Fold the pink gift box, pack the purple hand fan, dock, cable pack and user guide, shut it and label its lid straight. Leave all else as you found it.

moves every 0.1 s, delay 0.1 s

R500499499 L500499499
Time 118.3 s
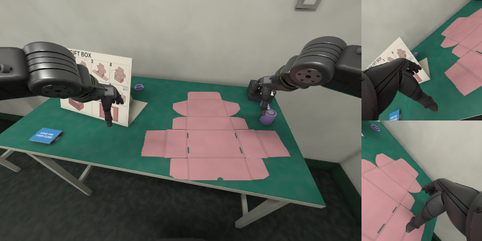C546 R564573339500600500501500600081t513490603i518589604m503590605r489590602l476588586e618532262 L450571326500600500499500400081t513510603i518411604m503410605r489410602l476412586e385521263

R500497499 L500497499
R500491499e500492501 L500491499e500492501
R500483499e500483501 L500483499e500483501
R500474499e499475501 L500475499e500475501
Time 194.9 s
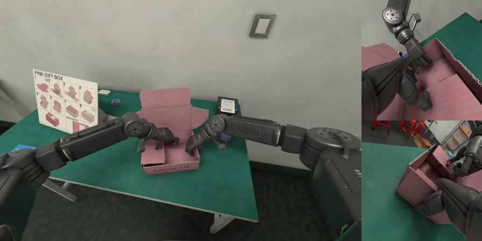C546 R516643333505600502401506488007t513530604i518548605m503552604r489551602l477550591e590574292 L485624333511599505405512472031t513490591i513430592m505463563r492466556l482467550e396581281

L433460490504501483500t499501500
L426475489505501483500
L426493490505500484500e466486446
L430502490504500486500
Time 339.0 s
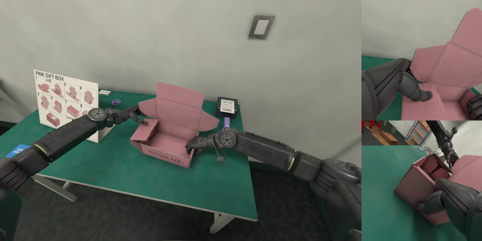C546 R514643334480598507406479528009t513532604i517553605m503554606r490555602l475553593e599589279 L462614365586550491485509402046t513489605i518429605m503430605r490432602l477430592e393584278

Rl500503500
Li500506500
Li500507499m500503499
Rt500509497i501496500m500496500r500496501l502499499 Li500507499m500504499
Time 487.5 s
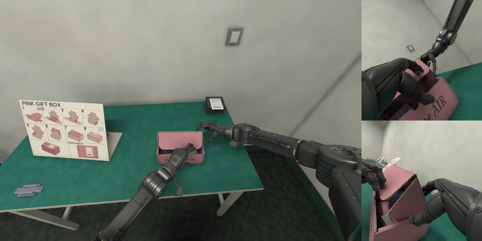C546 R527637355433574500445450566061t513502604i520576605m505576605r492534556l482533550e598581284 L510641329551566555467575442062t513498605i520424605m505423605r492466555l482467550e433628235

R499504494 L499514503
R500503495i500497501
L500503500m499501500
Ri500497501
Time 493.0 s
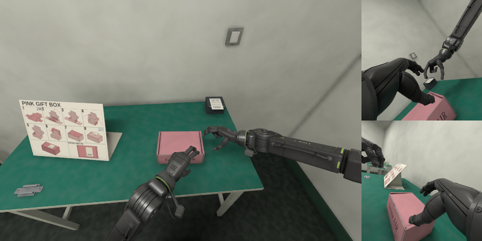C546 R532624337433574500444450566061t513502604i520576605m505576605r492534556l482533550e614571270 L510615308549570552465571439062t513498605i520424605m505423605r492466555l482467550e433628219

B502502500
B509507502
B520514505
B530522507
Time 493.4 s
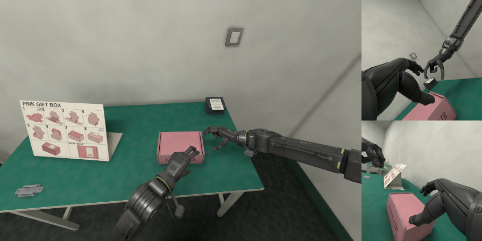C546 R531624337433574500445449566061t513502604i520576605m505576605r492534556l482533550e612571274 L509615309549569553465571439062t513498605i520424605m505423605r492466555l482467550e430628223

B538529509
B544534510
B549537511
B552538512
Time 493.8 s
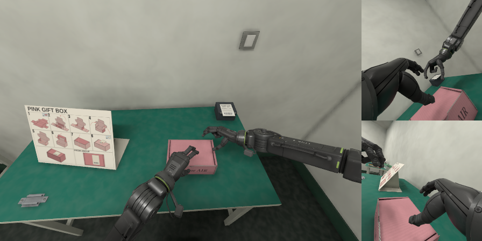C546 R531624337433574500444450566061t513502604i520576605m505576605r492534556l482533550e611571274 L509615308549570552465571439062t513498605i520424605m505423605r492466555l482467550e430628222

B551538512
B549537511
B545534510
B538529509
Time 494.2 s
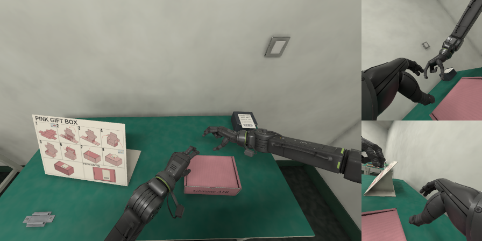C546 R532624336433574500444450566061t513502604i520576605m505576605r492534556l482533550e612571272 L510615308549570552465571438062t513498605i520424605m505423605r492466555l482467550e431628221

B530522508
B521515505
B510508502
hold
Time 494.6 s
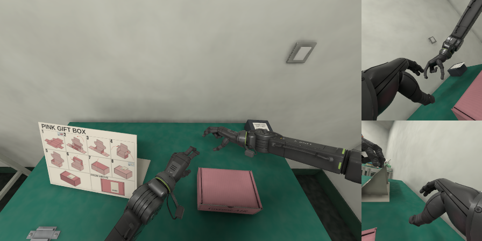C546 R532624336433574500444450566061t513502604i520576605m505576605r492534556l482533550e615571268 L510615307550570552465571438062t513498605i520424605m505423605r492466555l482467550e434627218

hold
hold
hold
hold
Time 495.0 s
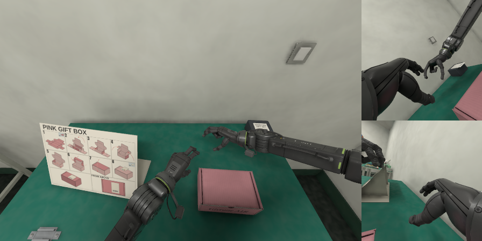C546 R531624337433574500445450566061t513502604i520576605m505576605r492534556l482533550e614571271 L510615308549570552465571439062t513498605i520424605m505423605r492466555l482467550e432628220

hold
hold
hold
hold
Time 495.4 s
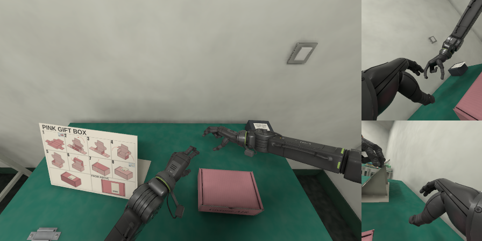C546 R532624336433574500444450566061t513502604i520576605m505576605r492534556l482533550e614571270 L510615308549570552465571439062t513498605i520424605m505423605r492466555l482467550e433628219

hold
hold
R521500501505509499500t500505500i500496500m500496500
R543501502511519498500t500511500i500490500m500490500
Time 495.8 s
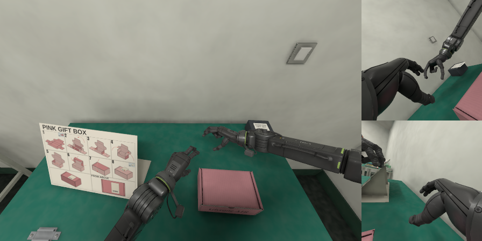C546 R532624337433574500445450566061t513502604i520576605m505576605r492534556l482533550e615571269 L510615308549570552465571439062t513498605i520424605m505423605r492466555l482467550e433628219

R560503502514526497500t500513500i500488500m500488500
R563503501515527496500t500511500i500489500m500488500
R563503502515527495500t500505500i500498500m500498500r500500499
R562503504514527494500t500499500i500499500m500499500r499500500
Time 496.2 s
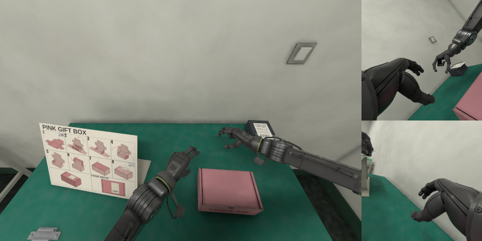C546 R552625339440574532463440571035t513515604i520563605m505563605r492534556l482533550e621578249 L510615308549570552465571439062t513498605i520424605m505423605r492466555l482467550e432628220

R562504505514528493500t500499500i500499500m501500500
R562505505514528493500t500506499i500495499m500495499r500500499
R564506504514529492500t500501500i500498500m500498500r500500501
R565507504514529491500t500504500i500498500m500498500r501500500
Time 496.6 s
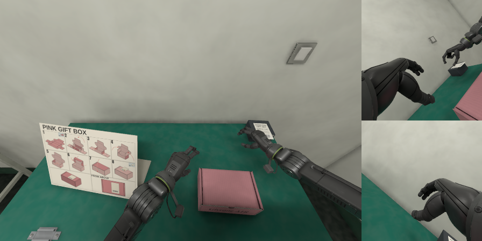C546 R574626342461570560481430569031t513517604i520561605m505562605r492534555l482533550e618591231 L510615308549570552465571439062t513498605i520424605m505423605r492466555l482467550e433628220

R565510505513530490500t500510498i500495499m500495499r500500498l500500499
R563512507513530490500t500502500i500499500m500499500r500501500l500499500
R560517508512530490500t500498500i500501500m500501500
R556523510511529489500r500500501l500500501
